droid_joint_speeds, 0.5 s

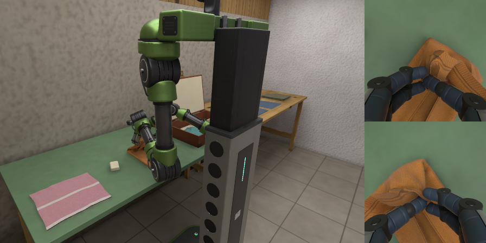R joints -24 -12 125 16 -60 138, 465 -45 96, 39 -1 -92, -49 -85 -20, 0, tips 0 -6 142, 12 5 144, -12 7 144. L joints -19 -12 126 22 -63 129, 471 68 95, 40 1 -92, 45 -88 18, 0, tips 0 6 141, 12 -5 144, -12 -5 144. Torso joints 620. Base. Camera -518 743 665, 64 -69 -35, -73 -68 2

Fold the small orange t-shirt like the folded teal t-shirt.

[-0.01, -0.02, 0.02, -0.01, 0.01, 0.00, 1.00, 0.000, 0.000, 0.000, 0.000, 0.000, 0.000, 0.000, 0.000, 0.000, 0.00, -0.02, 0.02, 0.01, -0.01, -0.01, 1.00, 0.000, 0.000, 0.000, 0.000, 0.000, 0.000, 0.000, 0.000, 0.000, 0.000, 0.000, 0.000, 0.000]
